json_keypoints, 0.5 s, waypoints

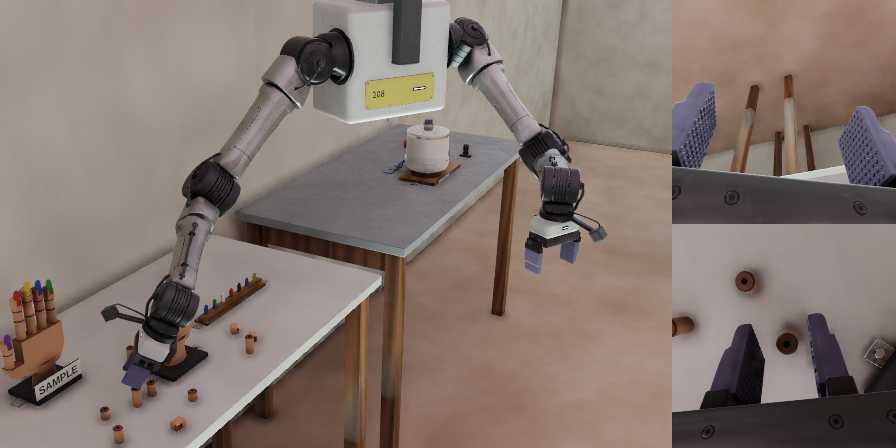R 287 -780 854, -19 -49 -85, -93 36 0, 36. L 576 53 1013, 0 0 -100, 0 -100 0, 94. Camera 1620 -1139 1719, -79 49 -38, 53 85 0
{"right": {"points": [310.1, -720.4, 955.6, 312.9, -789.7, 853.8, 260.8, -769.7, 854.1]}, "left": {"points": [575.9, 52.8, 1133.0, 575.9, -4.2, 1013.0, 575.9, 109.8, 1013.0]}}

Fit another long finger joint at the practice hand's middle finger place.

{"right": {"points": [310.3, -721.5, 929.0, 297.7, -784.4, 827.1, 277.9, -776.8, 827.1]}, "left": {"points": [575.8, 52.8, 1133.0, 575.9, -4.2, 1013.0, 575.7, 109.8, 1013.0]}}
